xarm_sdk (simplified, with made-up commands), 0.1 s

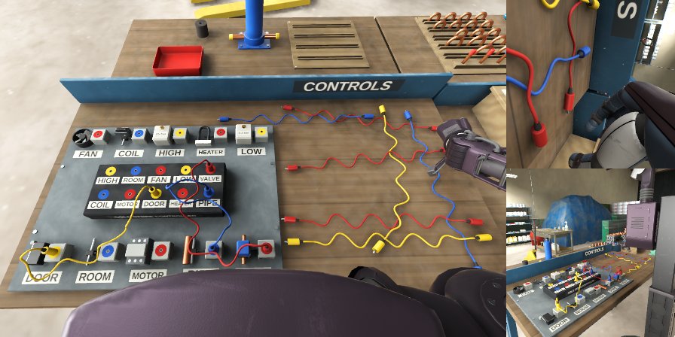R 494 -575 68, 15 -78 -60, 98 19 0, 16, tips 12 19 105, 13 59 105, 6 36 62, -8 34 56, -18 33 50. Base. Head 0 62. Camera 115 -4 610, 47 0 -88, 0 -100 0
arm.set_servo_cartesian([494.1, -575.2, 68.1, -180.0, 52.8, 100.7])
arm.set_gripper_position(172)
arm.move_thumb(12.2, 18.9, 104.6)
arm.move_index(12.8, 59.3, 105.3)
arm.move_middle(5.6, 36.3, 62.0)
arm.move_ring(-8.1, 33.9, 55.6)
arm.move_little(-17.6, 33.2, 50.5)
base.move(0.0, 0.0, 0.0)
head.move(0.0, 62.1)

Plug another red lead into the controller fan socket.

arm.set_servo_cartesian([493.9, -576.7, 57.0, -180.1, 52.8, 100.5])
arm.set_gripper_position(171)
arm.move_thumb(12.9, 18.4, 104.2)
arm.move_index(12.6, 59.7, 105.1)
arm.move_middle(5.6, 36.0, 61.5)
arm.move_little(-17.9, 33.2, 49.8)
head.move(0.1, 62.0)
